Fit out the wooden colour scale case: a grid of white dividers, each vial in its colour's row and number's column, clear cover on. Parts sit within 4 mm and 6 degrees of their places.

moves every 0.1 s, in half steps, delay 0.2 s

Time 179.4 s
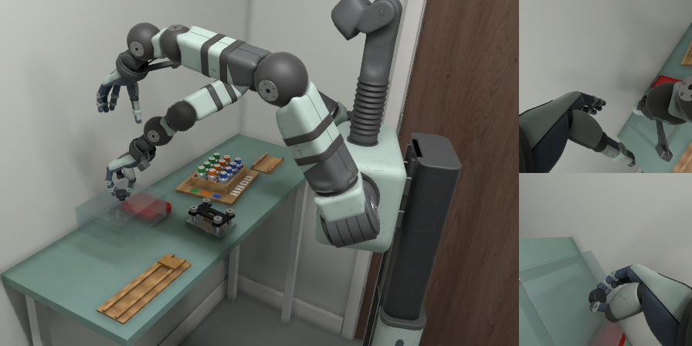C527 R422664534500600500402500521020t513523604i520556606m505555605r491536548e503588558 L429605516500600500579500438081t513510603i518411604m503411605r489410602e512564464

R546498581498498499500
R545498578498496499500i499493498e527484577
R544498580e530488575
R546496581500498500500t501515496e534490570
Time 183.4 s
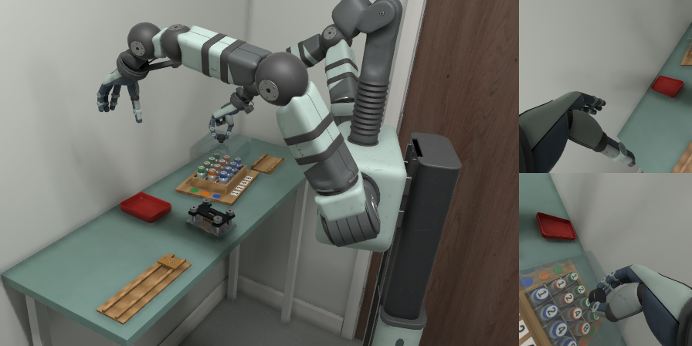C527 R476664638500600500400500509020t513522604i520555605m505555605r491536547e557577619 L429605517500600500579500438081t513510603i518411604m503411605r489410602e512564464

R502526501e474504499
R504524498e474504499
R502518497e477504498
R504512498t500515496e480504498
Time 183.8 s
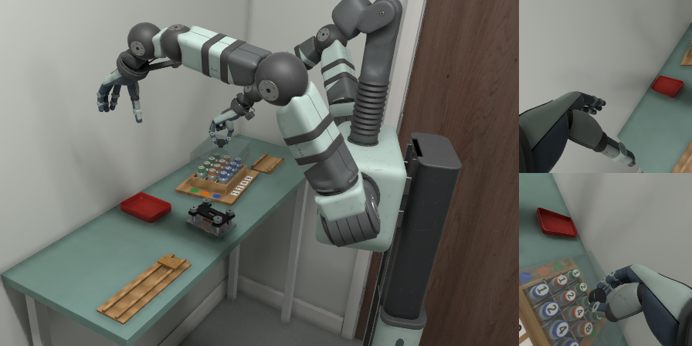C527 R476670640499600501400499508020t513522604i520555605m505555605r491536547e554577619 L429605517500600500579500438081t513510603i518411604m503411605r489410602e512564464

R502506497e482502497
R502500497e488502499
Re493502500
hold
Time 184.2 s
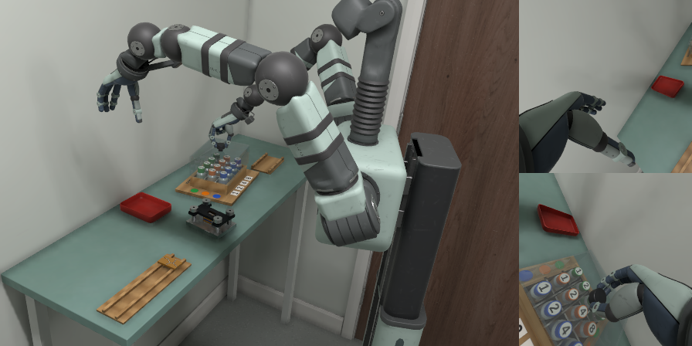C527 R476673639499600501400499508020t512522604i520555605m505555605r491536547e550577618 L429605517500600500579500438081t513510603i518411604m503411605r489410602e512564464

hold
R501498498
R501504498500502500500
R501508496500504500500
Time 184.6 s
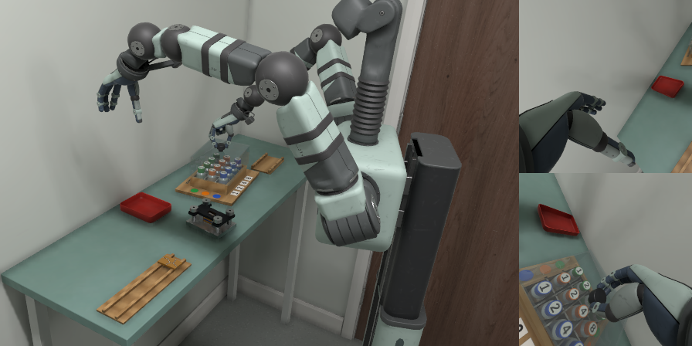C527 R476673639499600501400499508020t512522604i520555605m505555605r491536547e550577618 L429605517500600500579500438081t513510603i518411604m503411605r489410602e512564464

R501508496500504500500
R502508497
R501508498500502500500
R501508498
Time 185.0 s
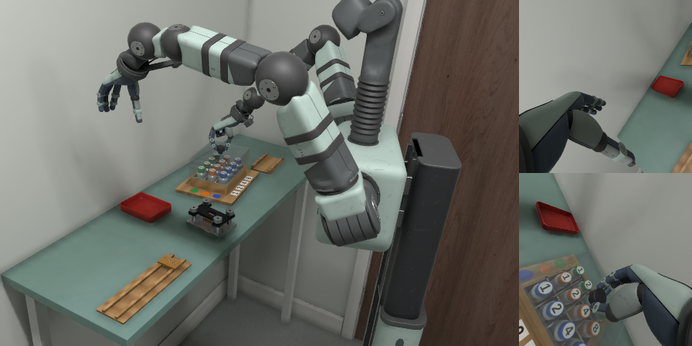C527 R476675639499600501401499511020t512522604i520555605m505555605r491536547e549578618 L429605517500600500579500438081t513510603i518411604m503411605r489410602e512564464

R504508498
R504508498
R502508497t502515496i498493498
R502506497
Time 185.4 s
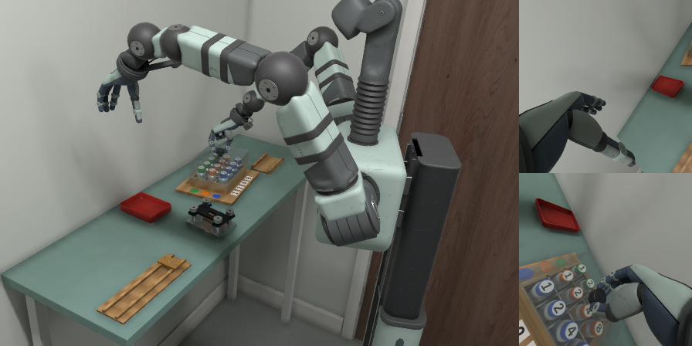C527 R476678639499600500401499511020t512522605i520555605m505555605r491536547e548580619 L429605517500600500579500438081t513510603i518411604m503411605r489410602e512564464

R502506497
R501508498
R501508498t502516495i499492498
R502508497
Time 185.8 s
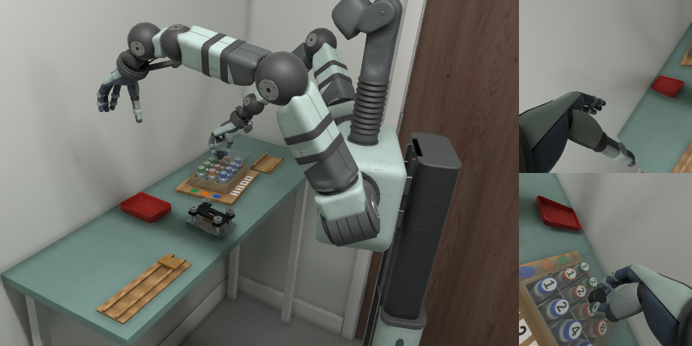C527 R476680639499600500401499511020t512522605i519555605m505555605r491536547e547581620 L429605517500600500579500438081t513510603i518411604m503411605r489410602e512564464

R502506497
R502502497
hold
hold
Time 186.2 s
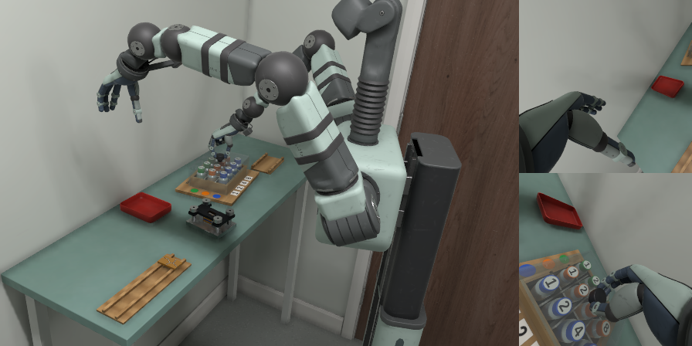C527 R476682639499600500401499511020t513522604i520555605m505555605r491536547e546582621 L429605517500600500579500438081t513510603i518411604m503411605r489410602e512564464

R502500497t501511497i499494498m500494498
Rt500503499i500498499m500498499
Rt500499500i500501500m500501500
hold
Ri500501500m500501500
Rt500499500i500501500m500501500
Rt500497500i500504500m500504500
R501496498t500493500i500508500m500508500r500499503
R503480500t500493500i500508500m500509500r500499504
R505462503m500506500r500499504
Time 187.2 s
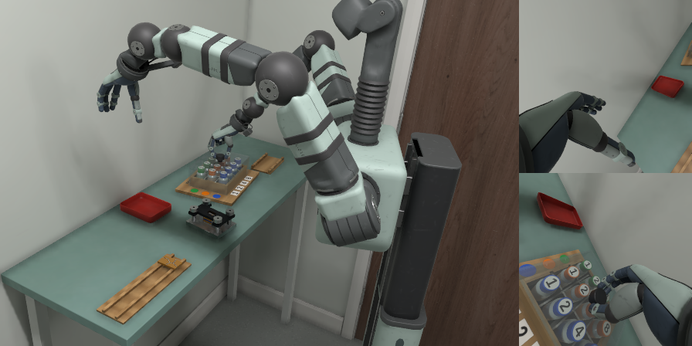C527 R476683639499600500401499511028t512519605i520559605m505559605r491536547e546583621 L429605517500600500579500438081t513510603i518411604m503411605r489410602e512564464

R522448520m500502500r500499505e520474482
R542444541r500499504e516468474
R553444557r500499504e505470472
R554448562e496478475
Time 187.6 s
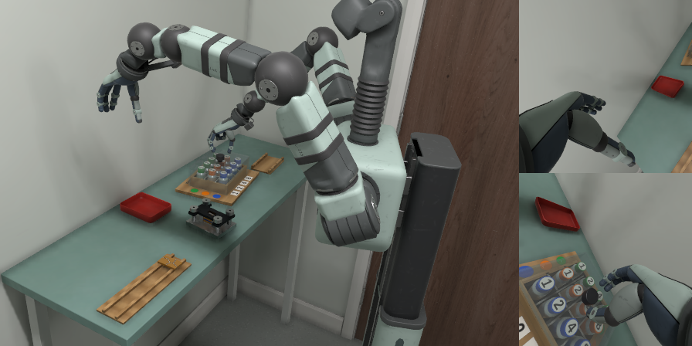C527 R479675643499600500401499511041t512513604i520566605m505566605r491535553e550577617 L429605517500600500579500438081t513510603i518411604m503411605r489410602e512564464

R554454562e490488483
R552458558e487494491
R546464547e490500498
R536472535e496504502
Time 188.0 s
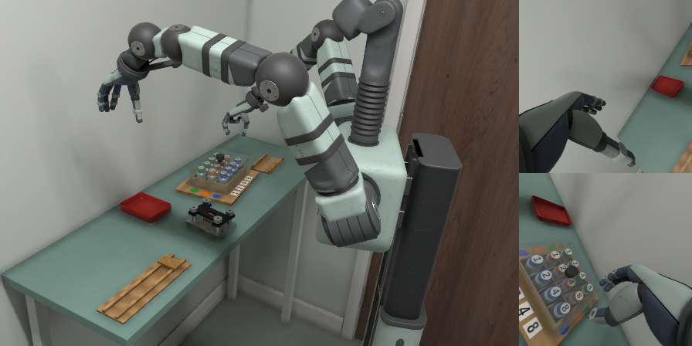C527 R489665655499600501401499511041t512512604i520566605m505566605r491534555e549573613 L429605517500600500579500438081t513510603i518411604m503411605r489410602e512565464

R526480523e497506505
R515486513e495504504
R508492506e495504504
hold
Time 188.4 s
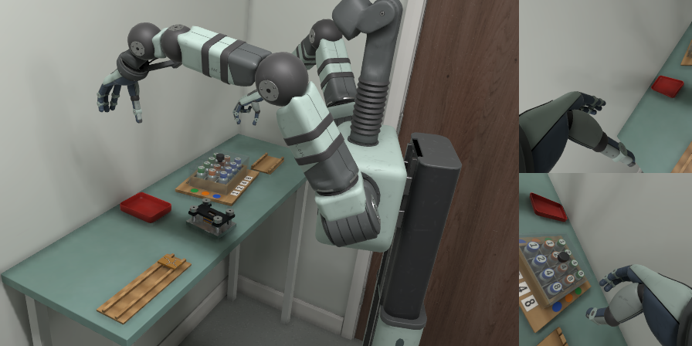C527 R497659663499600501401499511041t512512604i520566605m505566605r491534555e548573613 L429605517500600500579500438081t513510603i518411604m503411605r489410602e512564464

hold
hold
hold
hold
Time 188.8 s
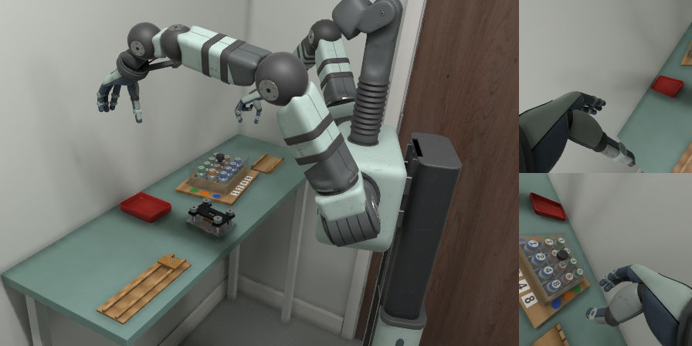C527 R497659664499600500401499511041t512512604i520566605m505566605r491534555e548573613 L429605517500600500579500438081t513510603i518411604m503411605r489410602e511564464

hold
hold
hold
hold
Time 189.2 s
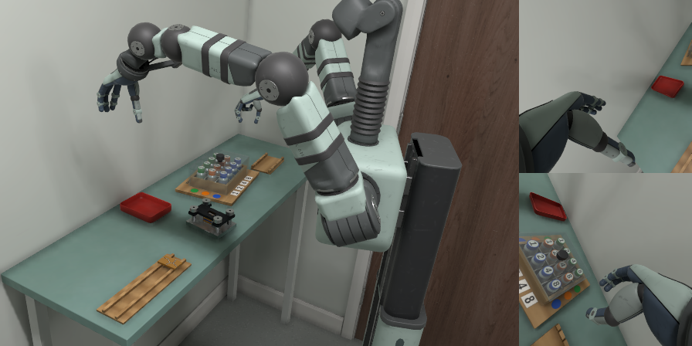C527 R497659664499600500401499511041t512512604i520566605m505566605r491534555e548573613 L429605517500600500579500438081t513510603i518411604m503411605r489410602e512564464

hold
hold
hold
hold
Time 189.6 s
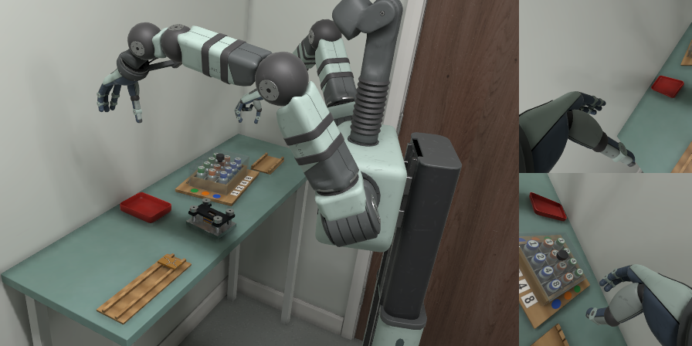C527 R497659664499600500401499511041t512512604i520566605m505566605r491534555e548573613 L429605517500600500579500438081t513510603i518411604m503411605r489410602e512564464

done
